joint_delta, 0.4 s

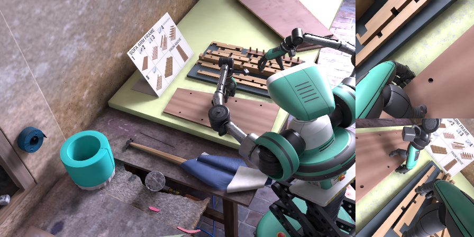R joints 151 75 -100 119 106 -71 8, 517 -217 193, 0 0 -100, 78 62 -1, 96, tips 15 -12 123, 21 104 125, 4 106 125, -13 107 122, -28 103 103. L joints 116 6 -81 59 88 -96 -13, 613 -5 70, -22 51 -83, -33 76 56, 47, tips 15 -15 124, 21 -77 125, 4 -78 125, -12 -77 121, -27 -81 109. Torso joints 60. Base. Camera -474 965 1445, 60 -36 -71, -61 -78 -12

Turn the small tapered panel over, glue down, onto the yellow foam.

Rt500500500i500502500m500500500r500500500l500501499 L504459502443495502484498t500500500i500503500m500499500r499501500l500500500 B500500500
